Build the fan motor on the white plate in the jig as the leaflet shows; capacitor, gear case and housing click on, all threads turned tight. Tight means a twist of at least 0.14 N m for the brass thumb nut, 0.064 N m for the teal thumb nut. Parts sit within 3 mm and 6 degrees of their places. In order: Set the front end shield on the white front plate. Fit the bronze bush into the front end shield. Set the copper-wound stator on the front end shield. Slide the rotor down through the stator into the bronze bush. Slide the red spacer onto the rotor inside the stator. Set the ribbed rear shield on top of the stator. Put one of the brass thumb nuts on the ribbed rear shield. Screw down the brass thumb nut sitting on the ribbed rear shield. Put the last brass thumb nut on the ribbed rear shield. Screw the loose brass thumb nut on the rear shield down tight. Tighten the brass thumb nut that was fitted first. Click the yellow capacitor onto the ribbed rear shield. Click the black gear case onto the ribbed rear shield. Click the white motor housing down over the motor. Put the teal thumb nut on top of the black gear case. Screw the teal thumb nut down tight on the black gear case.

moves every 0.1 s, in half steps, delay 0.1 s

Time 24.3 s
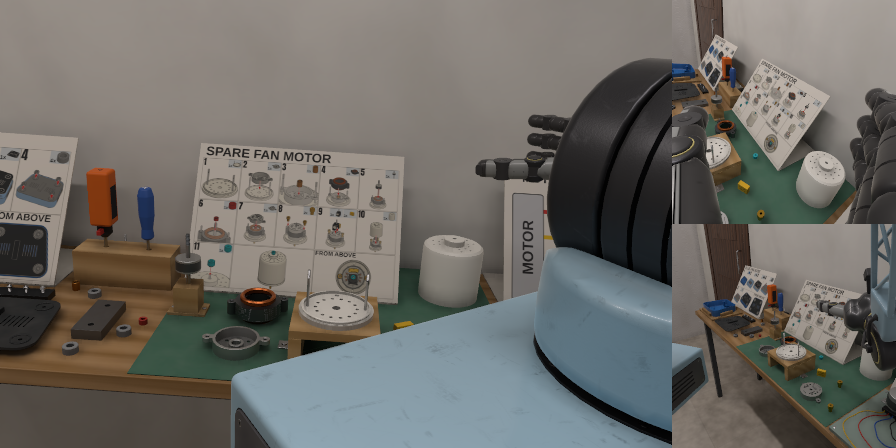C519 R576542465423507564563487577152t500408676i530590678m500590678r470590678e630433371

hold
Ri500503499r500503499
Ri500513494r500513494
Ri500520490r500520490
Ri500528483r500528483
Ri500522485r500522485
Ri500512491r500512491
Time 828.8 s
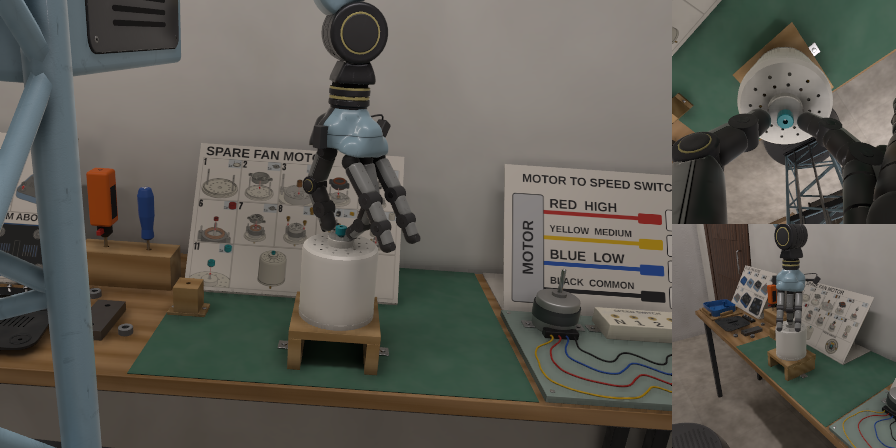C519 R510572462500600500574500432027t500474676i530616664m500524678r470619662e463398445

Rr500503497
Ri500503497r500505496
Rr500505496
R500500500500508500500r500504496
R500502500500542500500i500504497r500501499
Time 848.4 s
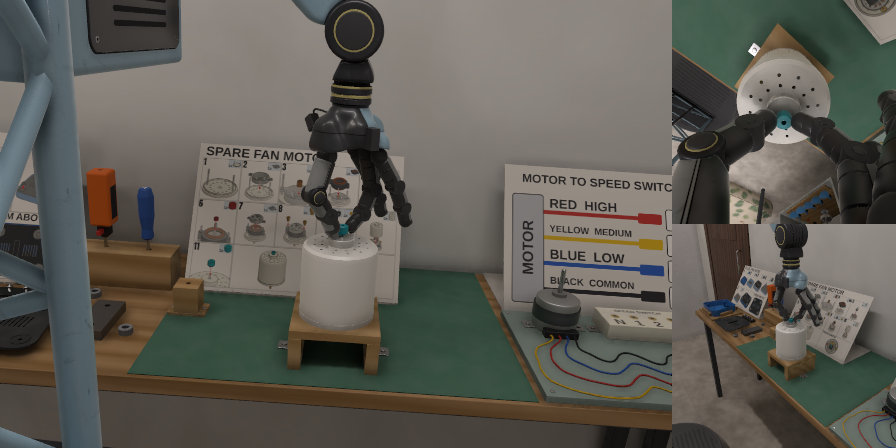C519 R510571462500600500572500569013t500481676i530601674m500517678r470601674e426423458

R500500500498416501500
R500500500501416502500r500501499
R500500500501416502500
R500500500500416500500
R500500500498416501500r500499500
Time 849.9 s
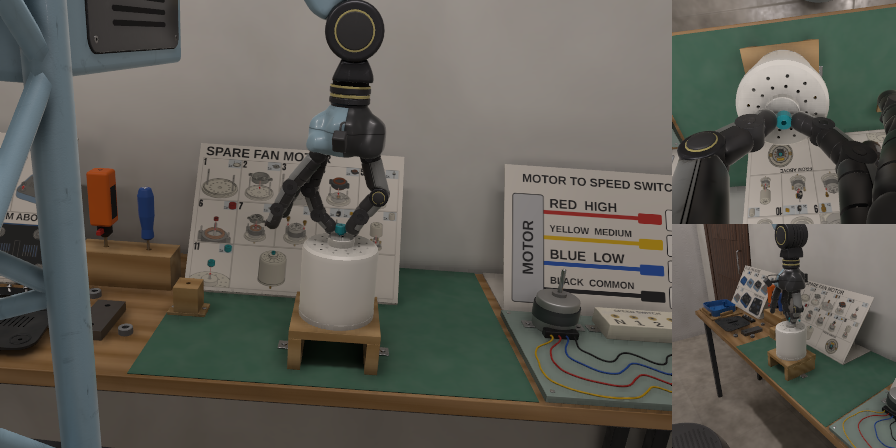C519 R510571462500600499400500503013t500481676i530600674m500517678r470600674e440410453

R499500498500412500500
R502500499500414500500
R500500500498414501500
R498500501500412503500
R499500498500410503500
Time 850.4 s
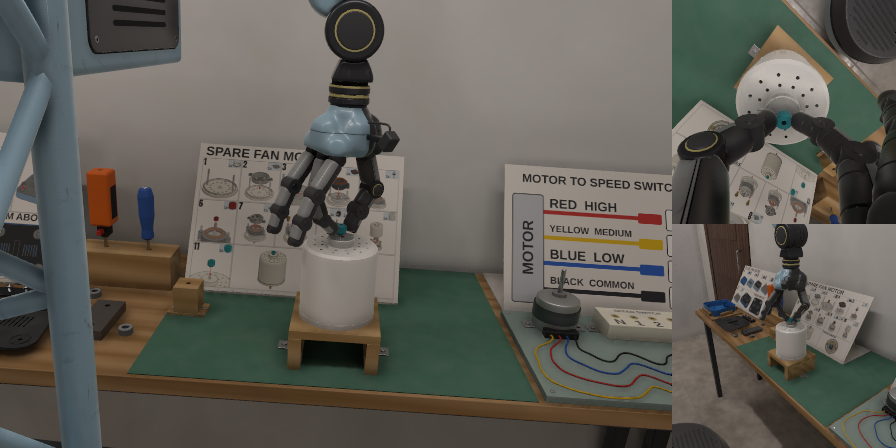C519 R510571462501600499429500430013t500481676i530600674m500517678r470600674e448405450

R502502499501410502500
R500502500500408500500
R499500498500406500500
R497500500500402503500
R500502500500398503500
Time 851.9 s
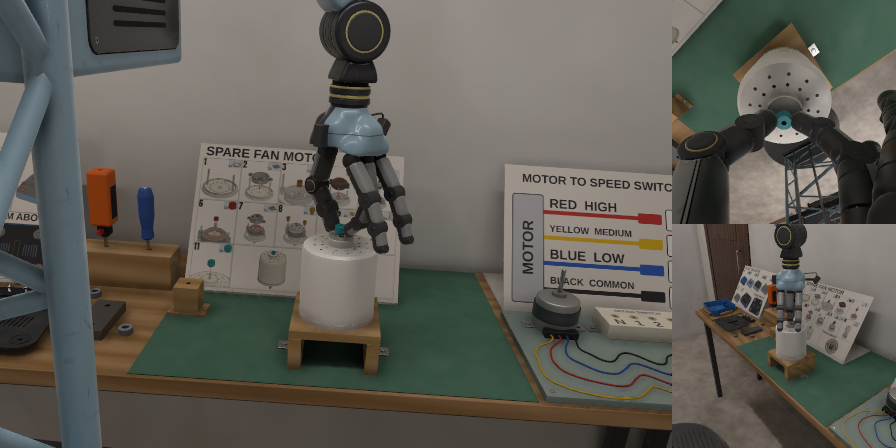C519 R510571462501600500574500432013t500481675i530600674m500517678r470600674e471395441

Rt500499500m500500501
Rm500501500
hold
Rt500499500m500501500
Rt500498500m500502500
Rt500494500i500503498m500506500r500503498
Ri500513492r500513492
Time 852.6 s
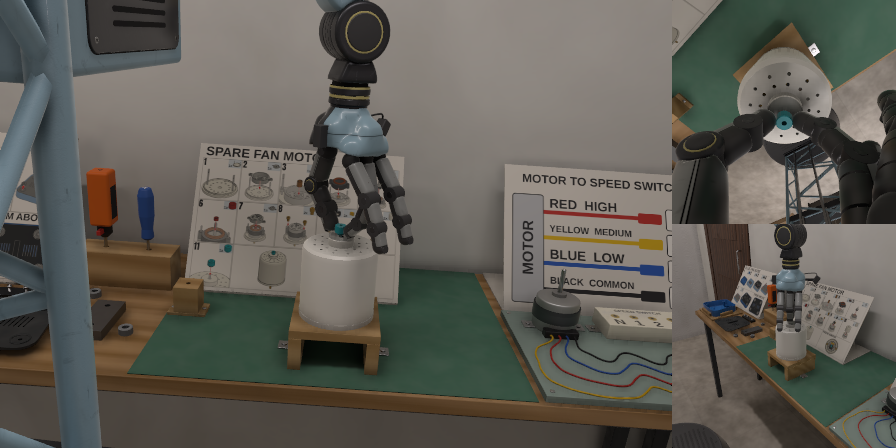C519 R510571462500600500574500432018t500478676i530601674m500520679r470600673e471396441

Rt500496500i500516490r500518489
Ri500516489m500501500r500517489
Ri500512491r500511492
Ri500508493r500507494
hold
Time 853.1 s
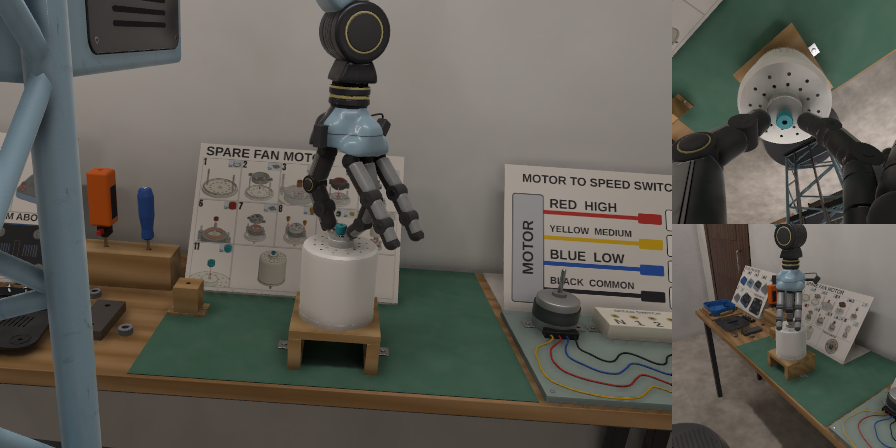C519 R510571462500600500574500432027t500474676i530621660m500524678r470621660e471396441

Ri500502498
R500500500500528500500i500505496
R502500499500570500500i500505496r500501499e477508513
R500500500500598500500
R501500502500606500500
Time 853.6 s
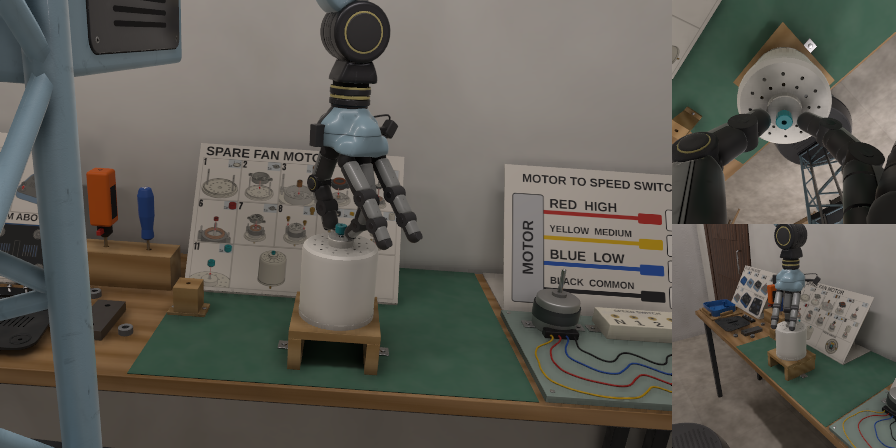C519 R510571462500600500548500412027t500474676i530624657m500524678r470624657e466397443

R500500500500604500500
R500500500500598500500
R500500500499594498500
R500500500499592498500
R500500500500590497500
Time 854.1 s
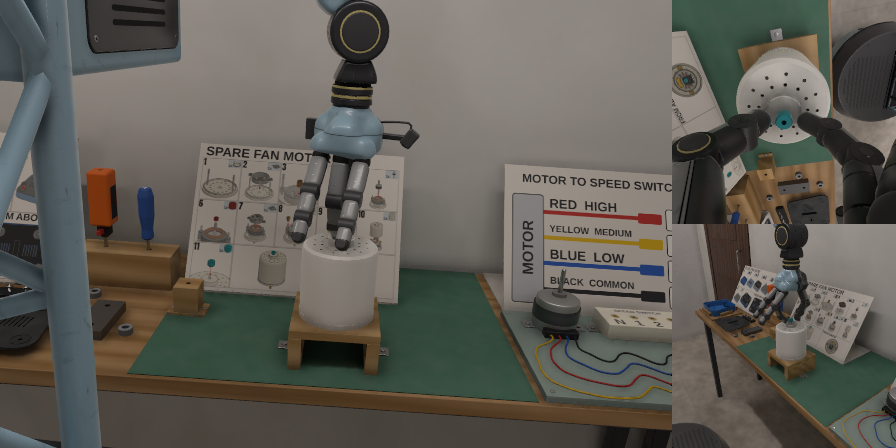C519 R510571462499600500458500409027t500474676i530623658m500524678r470625657e453403449

R500500500499590498500
R502500499500588500500
R501500502500586500500i500502498
R500500500499586498500
R500500500499588498500
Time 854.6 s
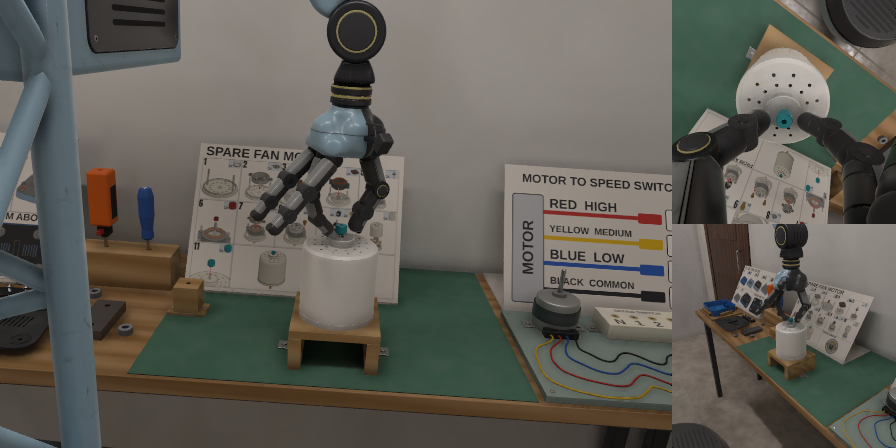C519 R510571462499600500405500469027t500474676i530623658m500524678r470625657e443409453

R500500500500586500500e464526512
R502500499500584500500
R500500500500584500500
R500500500499584498500
R500500500499582498500
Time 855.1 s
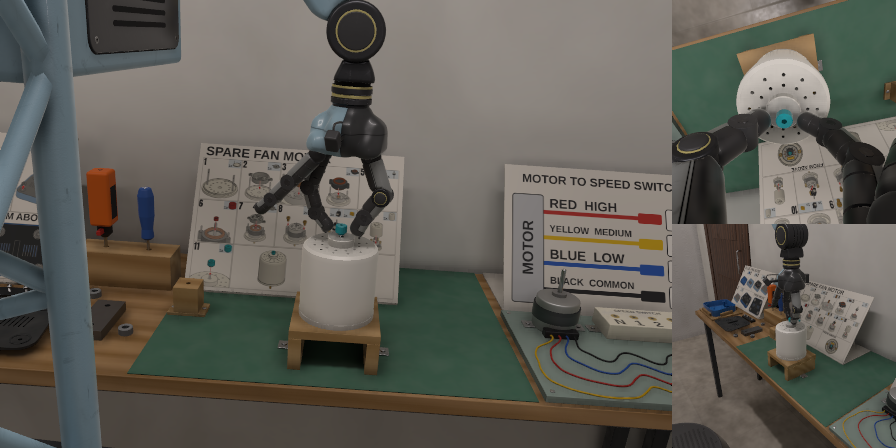C519 R510571462499600500411499546027t500474676i530623659m500524678r470625657e435415455

R500500500500582500500
R500500500502584499500
R502500499500584500500
R500500500500584500500
R501500502500584500500
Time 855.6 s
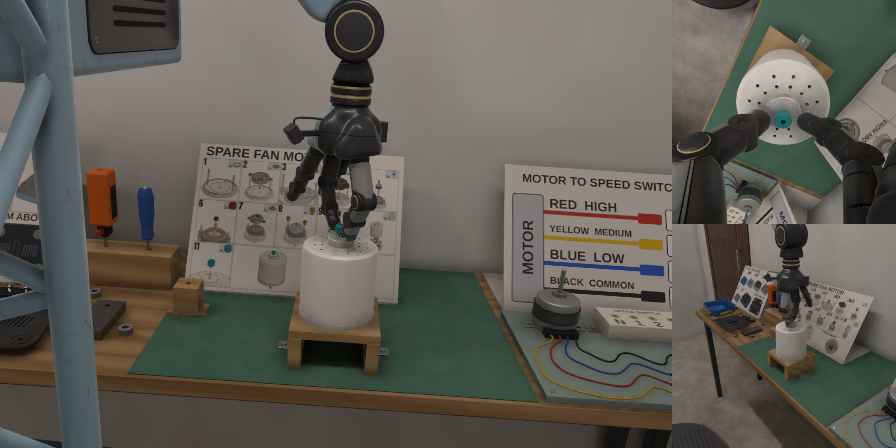C519 R510571462500600500468500595027t500474676i530623659m500524678r470625657e431419457

R500500500500584500500
R500500500500584500500
R500500500500584500500
R502498499500582500500
R502498499500582500500
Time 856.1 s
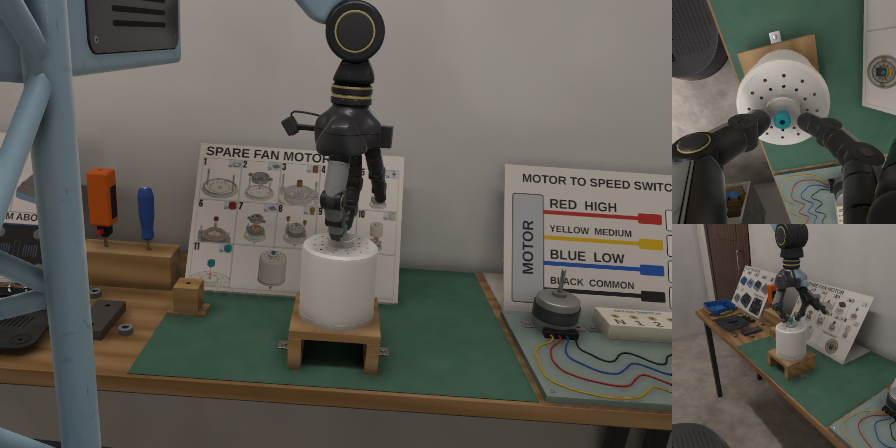C519 R510571462500600500544500590027t500474676i530623659m500524678r470625657e428422458

R500500500499584498500
R500502500499584498500e474526505
R500500500500584500500e472528506
R500500500500562500500
R500500500500528500500
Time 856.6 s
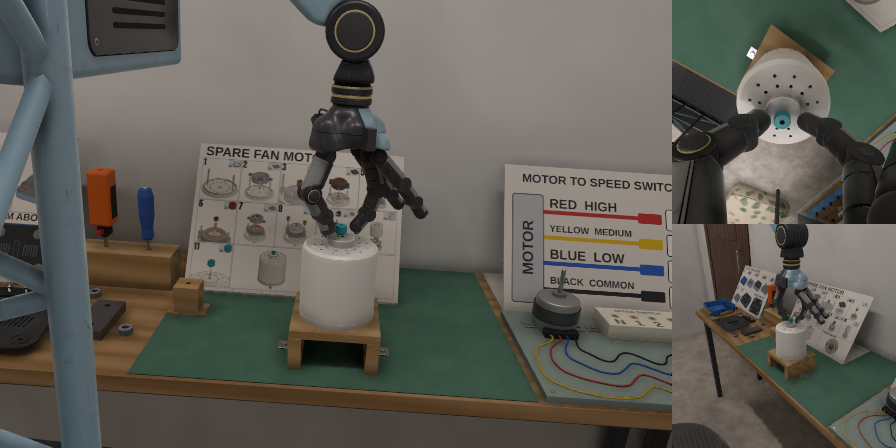C519 R510571462500600500594500534027t500474676i530623659m500524678r470625657e423427459

hold
hold
Ri500502498m500499500
Rt500504500m500495500
Rt500505500m500494500
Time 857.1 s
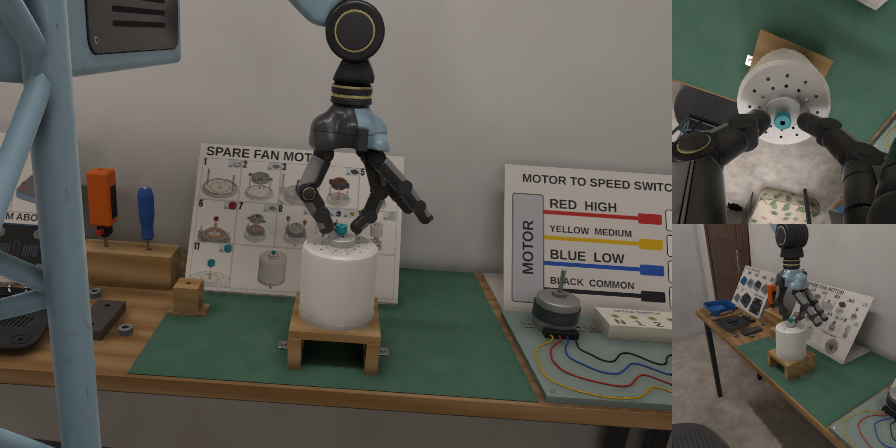C519 R510572462500600500596500529027t500474676i530622659m500524678r470625657e423427459

Rm500494500
Rt500505500m500494500
Rt500505500m500494500
Rt500501500m500498499
Rt500502499i500502498m500494497r500498502
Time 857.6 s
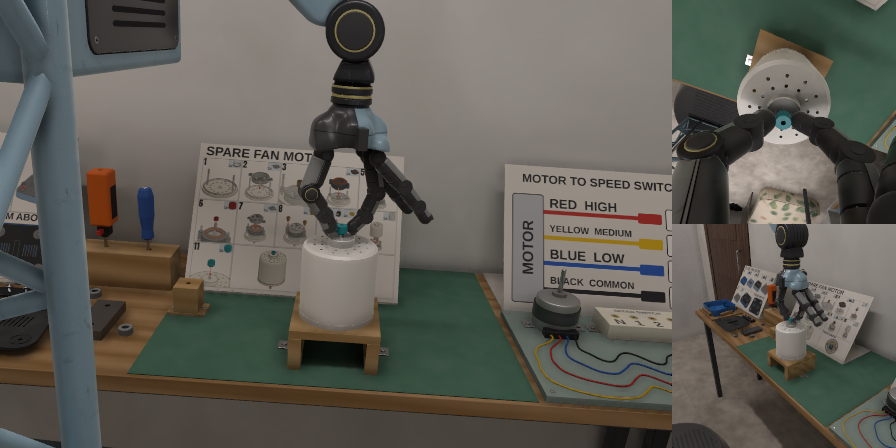C519 R510571462500600500596500529014t500479676i530622659m500517679r470625657e423427459

Rt500504498i500497502m500491496r500493506
Ri500494505m500492497r500493506
Rt500505498i500494505r500492506
Ri500496503r500492506
Rr500492506
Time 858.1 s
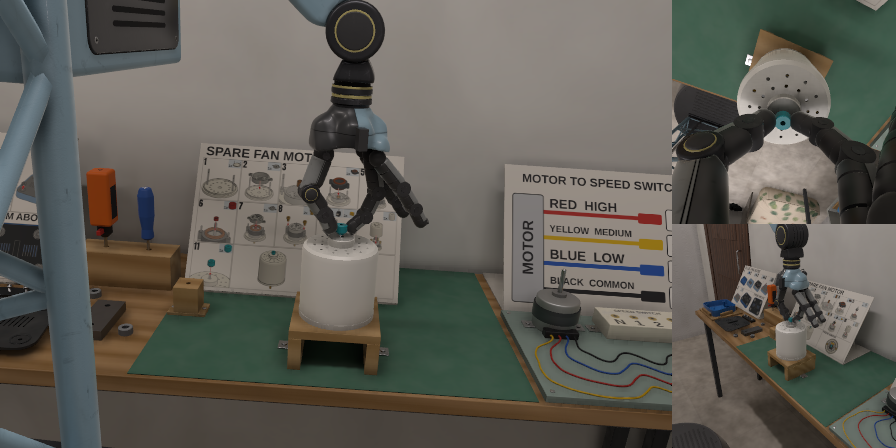C519 R510572462500600500596500529013t500480676i530614666m500516678r470615664e423427459

Ri500498501r500492505
Ri500498501r500492505
Ri500497502r500493504
Ri500495503r500493504
hold
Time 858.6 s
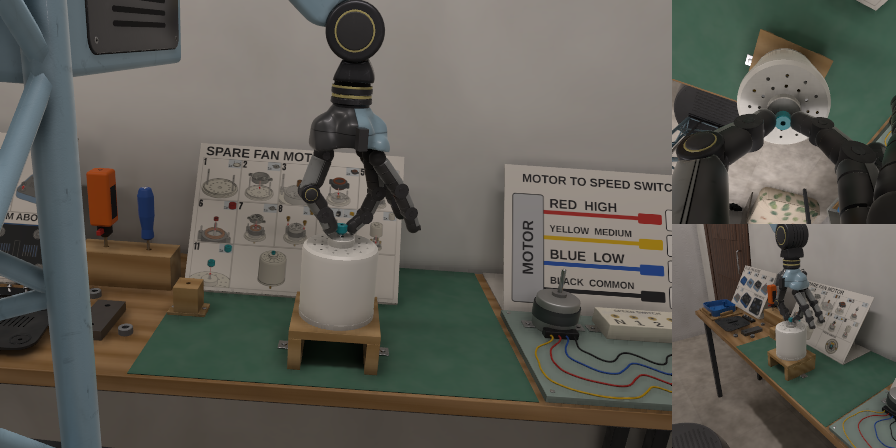C519 R510572462500600500596500529013t500480676i530609669m500516678r470604672e423427459

R500500500500478500500e524474494
R500500500500444500500i500496502r500498501e568430483
R502498499501420502500e581420478
R502498499501414502500i500496502e557446482
R498500501500412500500i500496502
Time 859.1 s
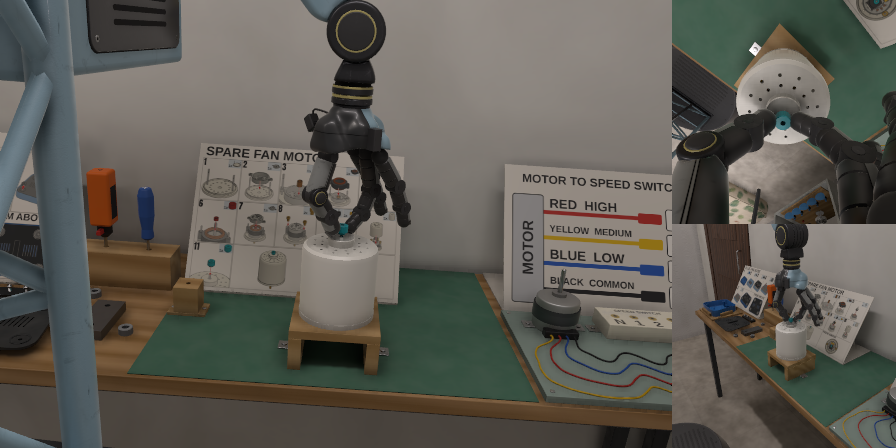C519 R511572462500600501570500572013t500480676i530603672m500516678r470600674e436414455

R495500504500412500500
R500498500500414500500
R502500499500414500500e524480492
R499500498500414500500
R497500500498412501500
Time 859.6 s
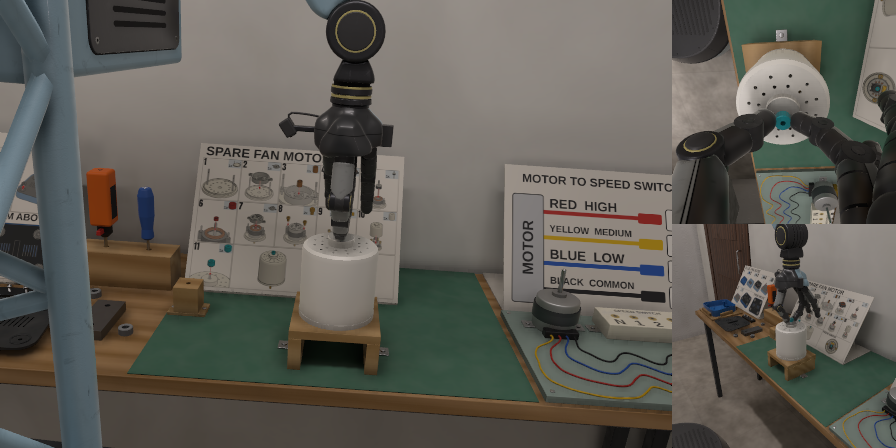C519 R510571462500600501497499600013t500480676i530600674m500516678r470600674e442409453

R500500500499412498500e529480488
R500500500500412500500
R500498500500410500500
R500500497500410500500
R499500498500410500500e542478483
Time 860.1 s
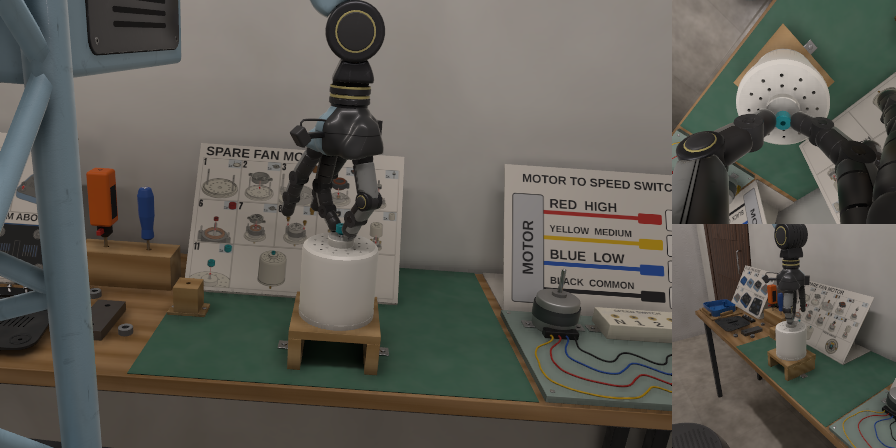C519 R510571462501600500424500565013t500480676i530600674m500516678r470600674e451404450

R499500498498410501500
R500500500498406501500
R498500501500402500500e553476477
R500500500500400500500
R502500499501400502500
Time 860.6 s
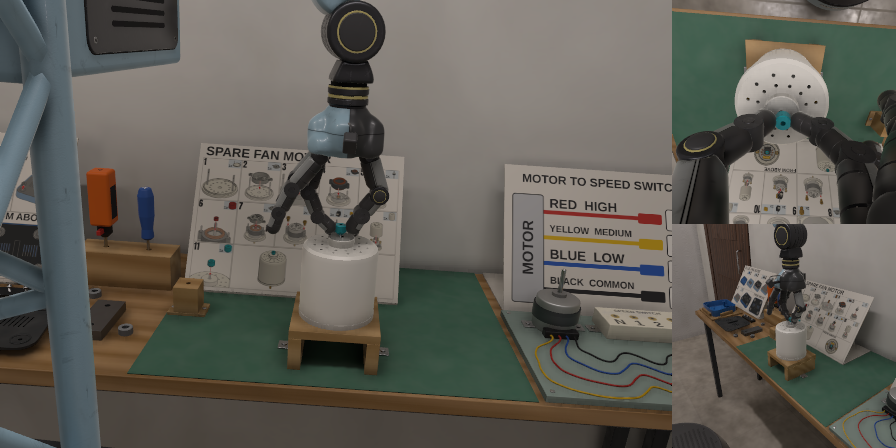C519 R510571462501600500401501483013t500480675i530600674m500516678r470600674e463398444

R500500500501428502500
R500500500500470500500
R500500500500494500500
hold
hold
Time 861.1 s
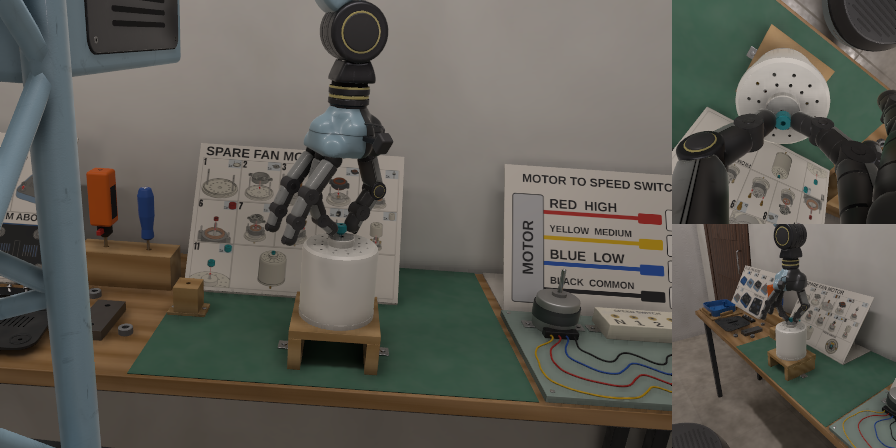C519 R510571462501600501412501452013t500480675i530600674m500516678r470600674e468396442

Rm500493498
Rt500502499m500497499
Rt500499500m500500499
Rm500501500
Rt500499500
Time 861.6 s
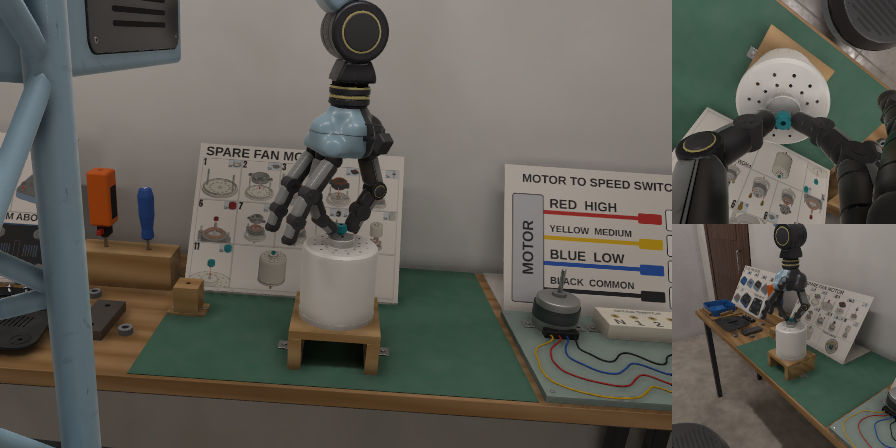C519 R510571462501600501412501452015t500479676i530600674m500517678r470600674e468396442

Rt500499500m500501500
Rt500498500m500502500
Rt500496500m500504500
Rt500497500i500503498r500503498
Rt500499500i500513492m500503500r500513492
Ri500516490r500516490
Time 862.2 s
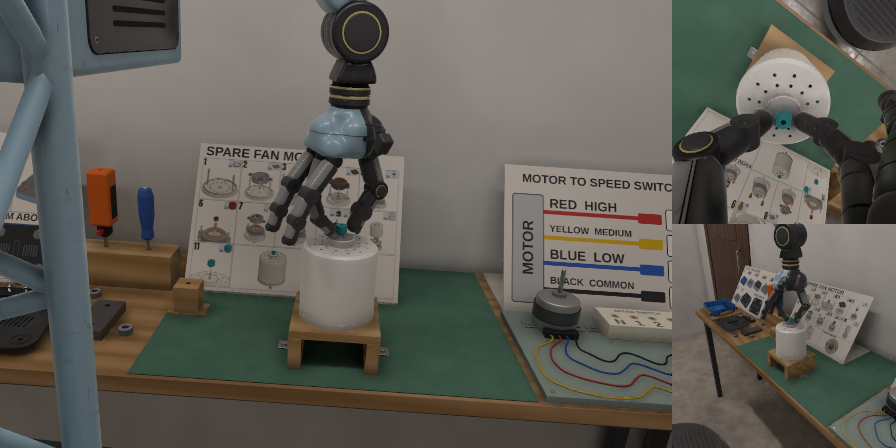C519 R510571462501600501412501453023t500475676i530602673m500521678r470602673e468396442

Ri500515490r500515490
Ri500512491r500512491
Ri500509493r500509493
Ri500506495
R499494498
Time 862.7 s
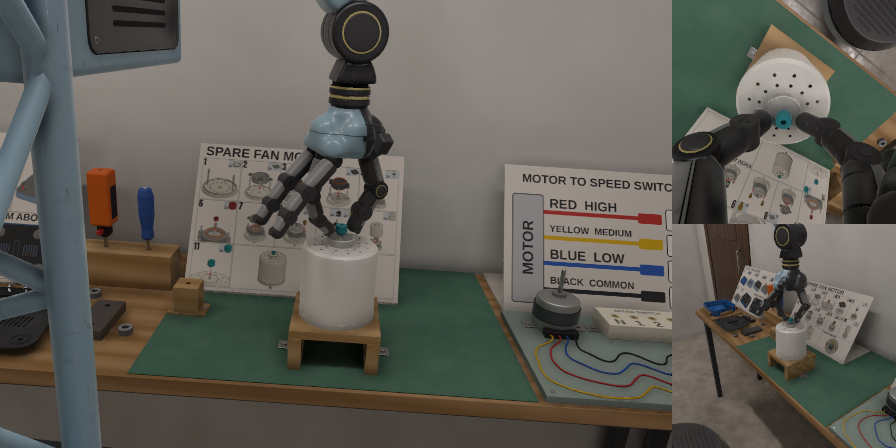C519 R510571462501600501412501453024t500476676i530623658m500522678r470623659e468396442

R499486498r500501499
R500480500
R500478500
R500484500
hold
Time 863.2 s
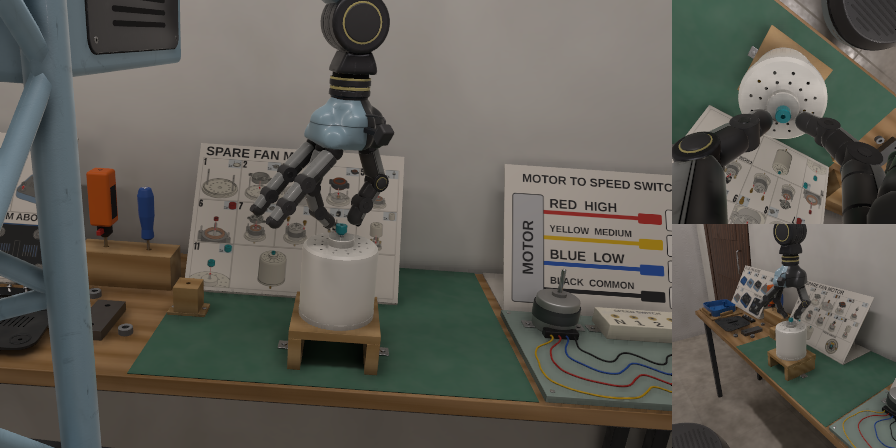C519 R510567462501600501412501452024t500476676i530624657m500522678r470624657e465393440

hold
R501500502498500501500m500499500
Rt500504500m500496500
Rt500505500m500495500
Rm500495500
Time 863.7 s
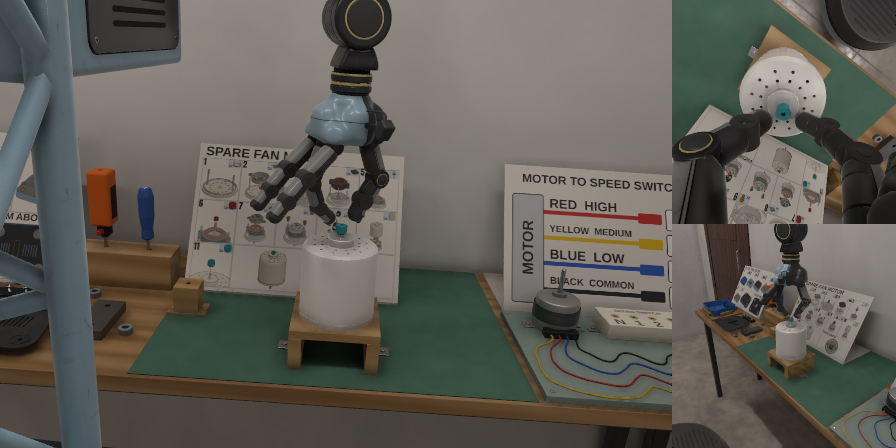C519 R510567462500600500412500453020t500477676i530624657m500520678r470624657e465394441

Rt500505500m500495500
Rt500505500m500495500
Rm500495500
Rt500505500m500495500
Rt500504500m500495500
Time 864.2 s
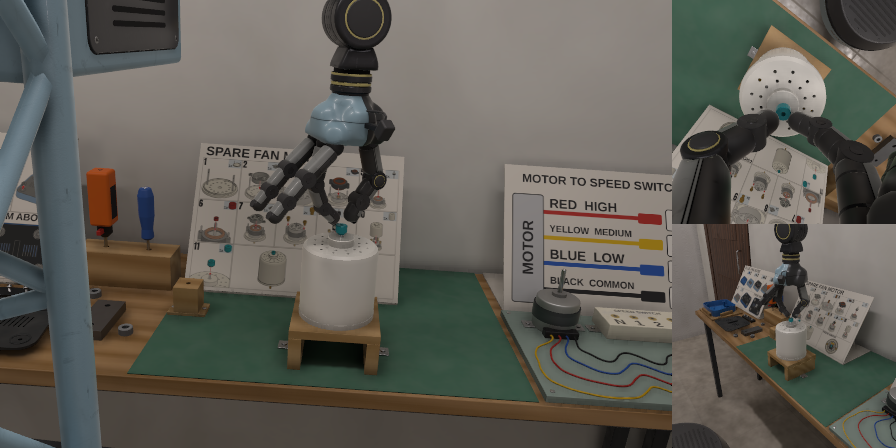C519 R510567462500600500412500452006t500484676i530624657m500513678r470624657e465394441

Rt500504500m500494500
Rt500505500
R502504499
R502506499t500507497i500498502m500488494r500498502
R500506500t500503498i500493506m500493497r500493506
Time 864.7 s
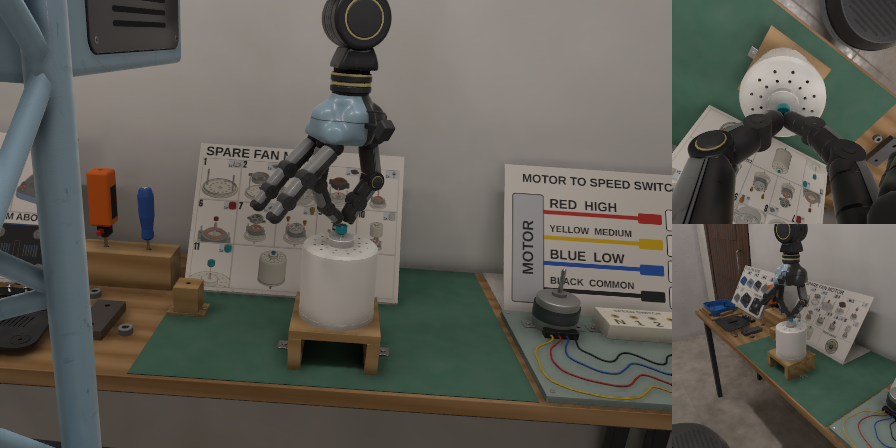C519 R510567462500600500412500452000t500488676i530624657m500508679r470624657e465394441

R500506500t500503499i500493506m500494498r500493506
Rt500503499i500493506r500492506
Rt500503499i500494504m500495499r500494505
R500506500i500497502r500495504
Rt500502499
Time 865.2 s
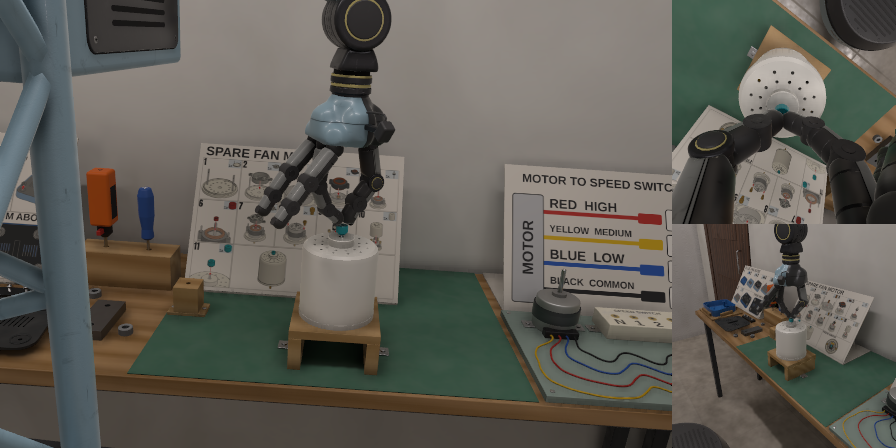C519 R510567462500600500412500452000t500488676i530614666m500507678r470615665e465394441

Ri500497502m500496498r500501499
Rr500501499
Rr500500499
Ri500498501m500497499r500498501
Rt500502499r500497502
R502508499
R502510499
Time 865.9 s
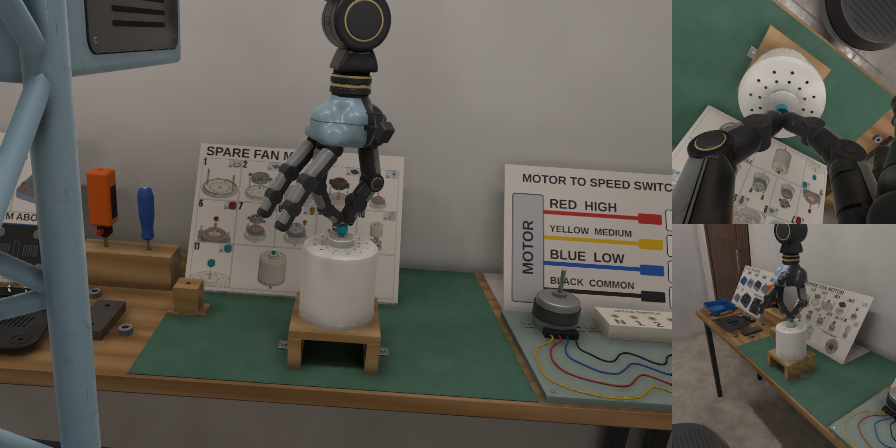C519 R510568462500600500412500452000t500488676i530610668m500507677r470612667e465394441

Rt500501499
R501510502m500498500
hold
R502512499
Rm500499500
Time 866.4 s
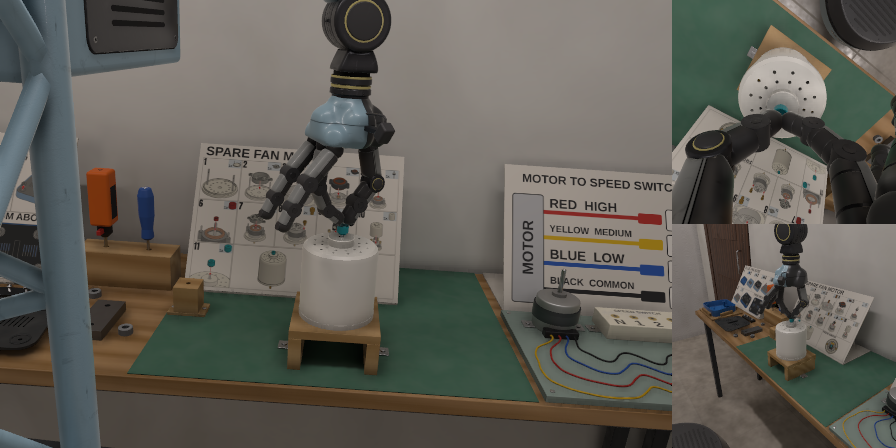C519 R510568462500600500412500452000t500487675i530610668m500506676r470611668e465394441

Rt500501499
hold
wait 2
R501498502
R503496500
R502494499
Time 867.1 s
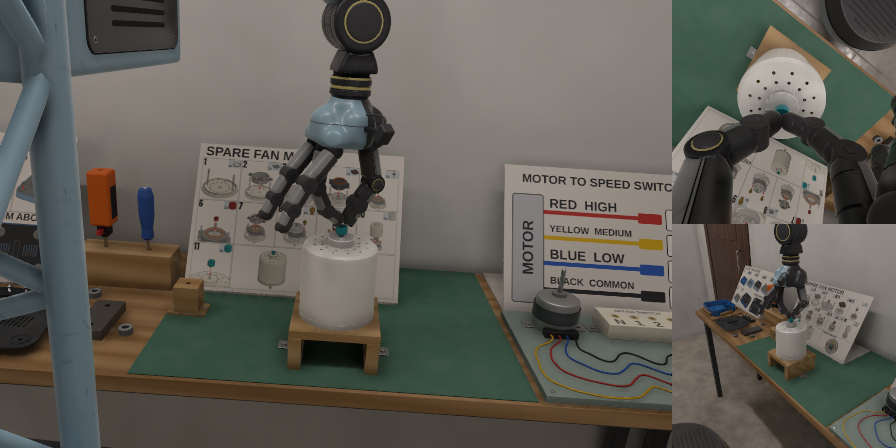C519 R510568462500600500412500452000t500486675i530610668m500507677r470611668e465394441

R500492500
R500492500
Rt500502499
R500500500
hold
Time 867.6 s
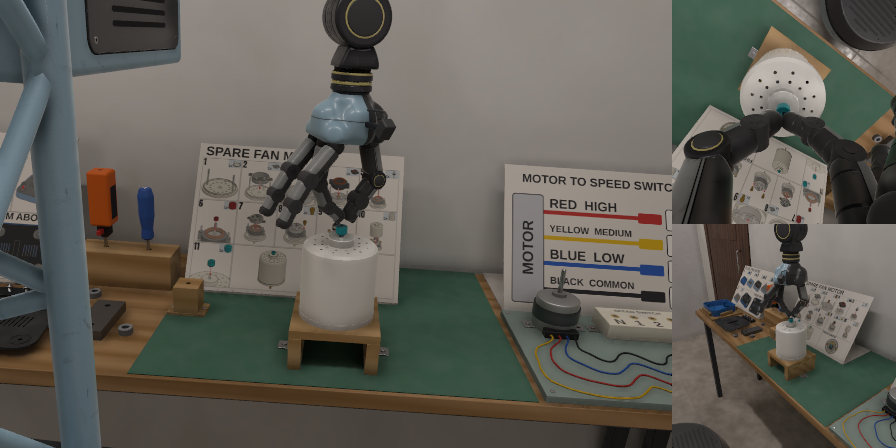C519 R510567462500600500412500453000t500486675i530610668m500507677r470611668e465393441

hold
Rt500501500i500502499m500499500r500501499
Rt500494501i500507495m500508501r500506495
Rt500487501i500512491m500516501r500512491
Rt500486501i500512490m500518501r500512491
Rt500490500m500512500r500508493
hold
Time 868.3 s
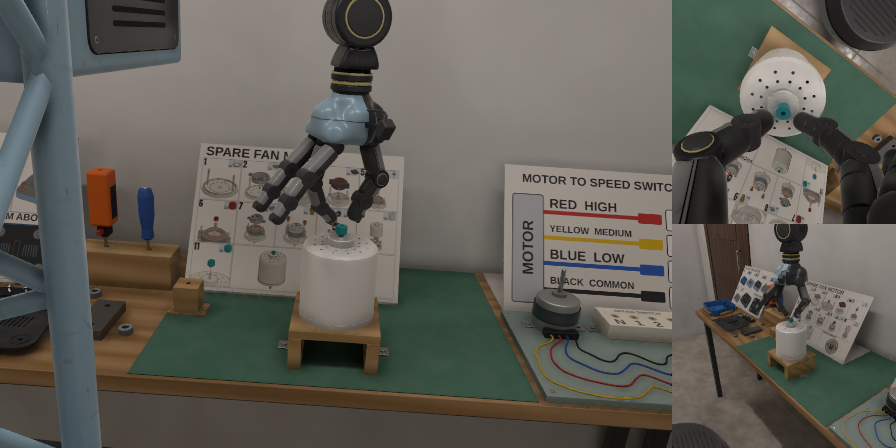C519 R510567462500600500412500452027t500474676i530623658m500524678r470623658e464393441

Rt500499500i500502499m500501500
hold
Rr500501500
hold
Rt500501500m500499500
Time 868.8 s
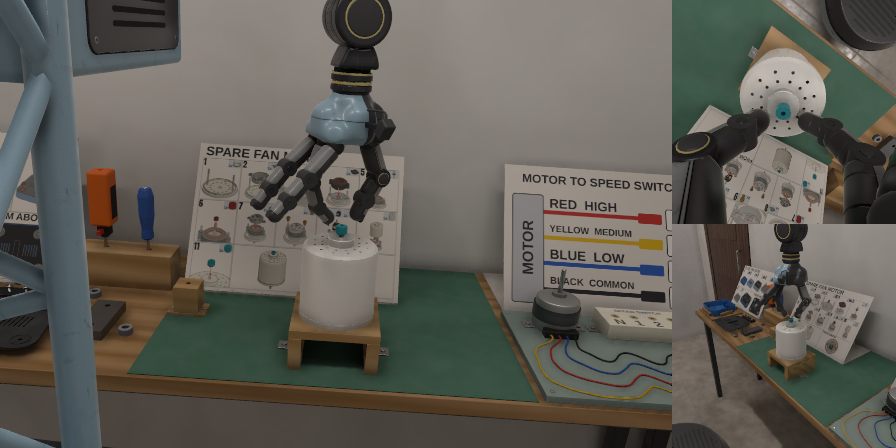C519 R510567462500600500412500452029t500473676i530625657m500525678r470626656e465393441

hold
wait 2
R500506500
R500516500
R500518500
R500510500
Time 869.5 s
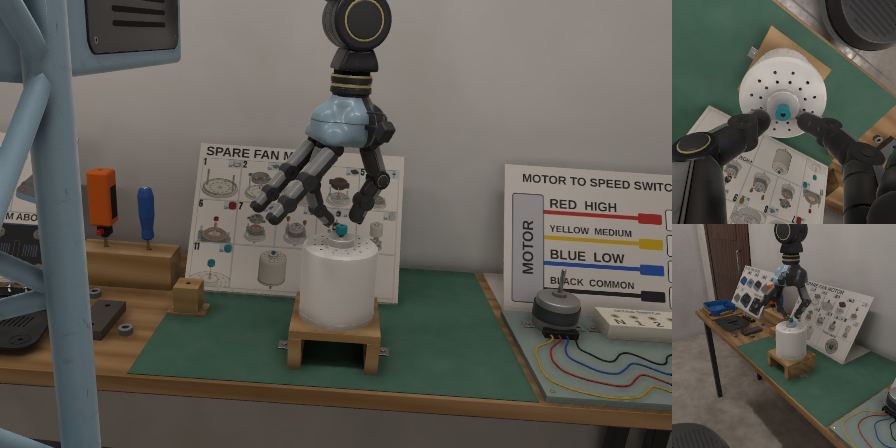C519 R510569462500600500412500452027t500474676i530625657m500524678r470625657e466395442

R500502500
hold
hold
R502508499
R502514499
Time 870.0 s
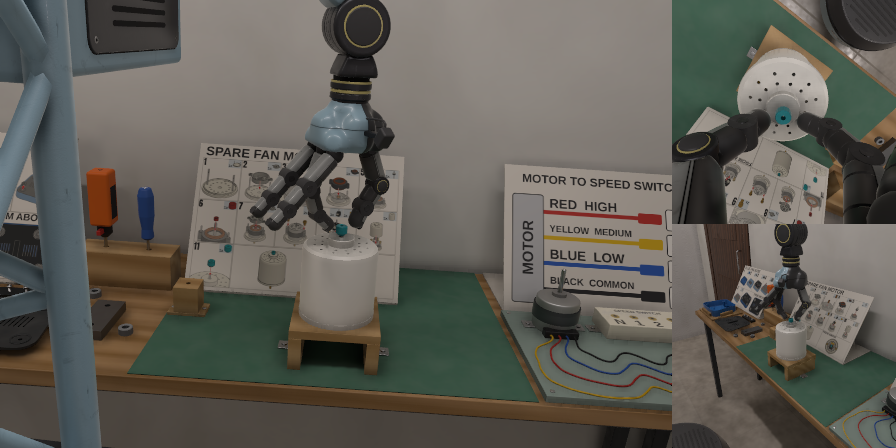C519 R510570462500600500412500452027t500474676i530625657m500524678r470625657e466396442

R502512499
hold
hold
hold
hold
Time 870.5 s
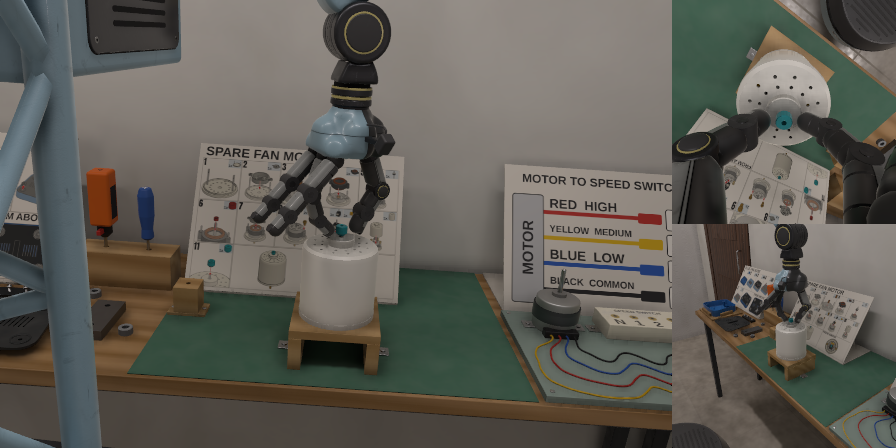C519 R510572462500600500412500453027t500474676i530625657m500524678r470625657e467397443

Rt500502500m500498500
Rt500505500m500495500
Rm500495500
Rt500505500m500495500
Rt500505500m500495500
Rt500505500m500495500
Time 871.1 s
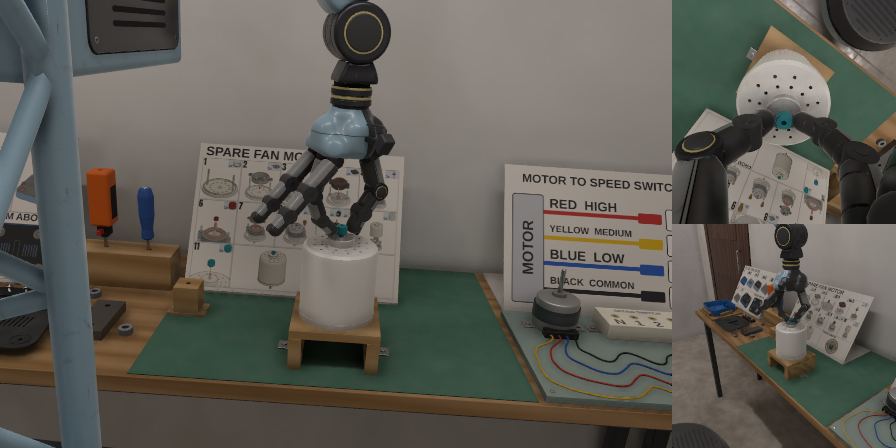C519 R510572462500600500412500452016t500479676i530625657m500518678r470625657e467397443

Rt500501500m500499500
Rt500502499i500498502m500495498r500498502
Ri500495504r500495504
Rt500504499i500494505m500494498r500494505
Ri500495504r500495504
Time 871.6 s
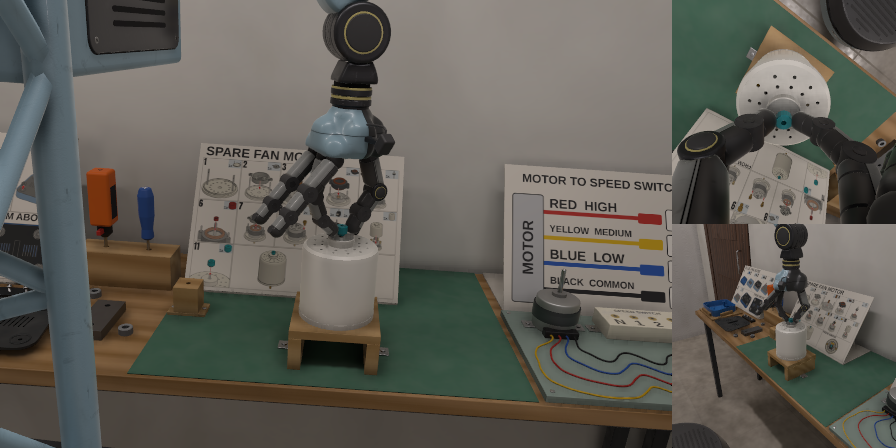C519 R510572462500600500412500452014t500480676i530620661m500517678r470620661e467397443

Ri500494505r500494505
hold
hold
Ri500499501r500499500
hold
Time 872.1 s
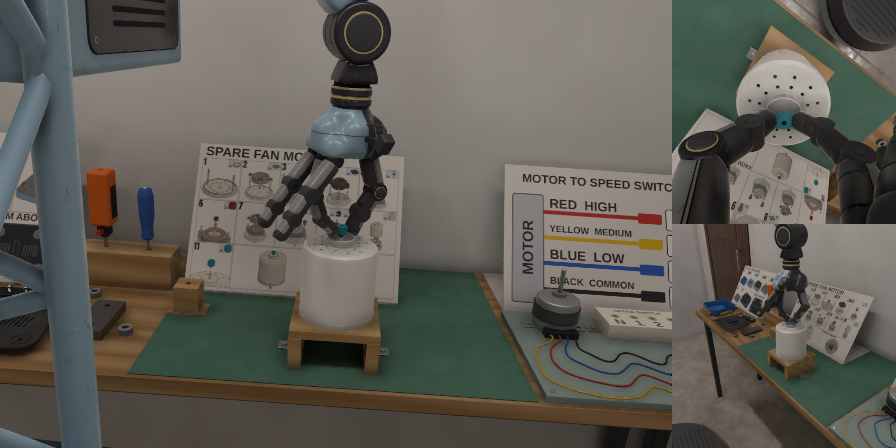C519 R510572462500600500412500452014t500480676i530615665m500517678r470614666e467397443

Ri500501499r500500499
Ri500501499r500497502
hold
hold
R500500500498506501500
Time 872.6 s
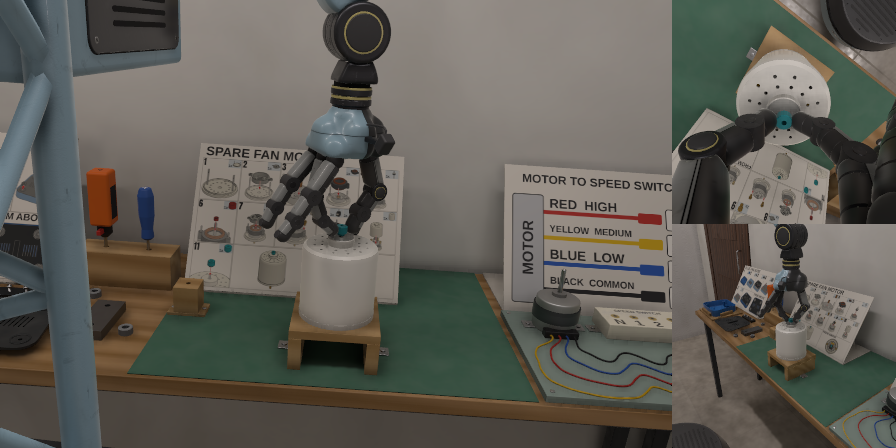C519 R510572462500600500412500452014t500480676i530613667m500517678r470611667e467397443

R500500500498518501500
R500500500500528500500
R500500500502532499500
R500500500500532500500
R500500500500532500500
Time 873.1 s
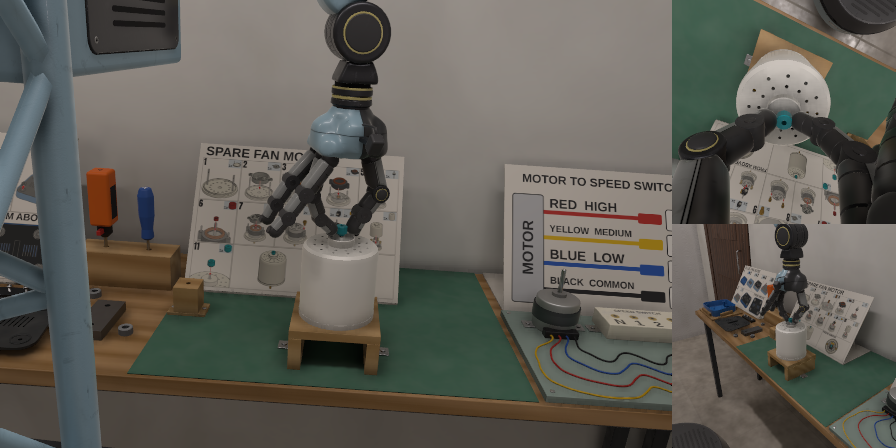C519 R510572462499600500403499474014t500480676i530613667m500517678r470611668e464398444

R500498500499532498500
R500498500499530498500
R500500500500530500500
R500502500500532500500
R502500499500532500500
